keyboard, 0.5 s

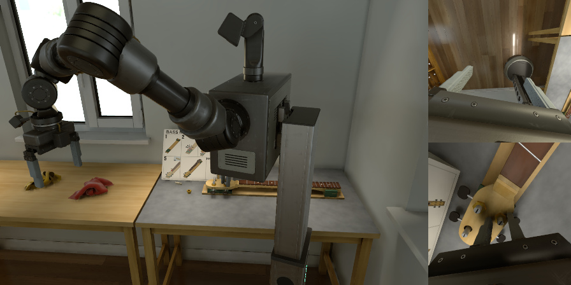R 43 828 1453, 0 100 0, 63 0 -78, 32. L -403 360 706, 0 100 0, 39 0 92, 110. Base. Camera 1692, -1 38 93, 100 2 0

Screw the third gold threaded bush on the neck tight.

R> q55
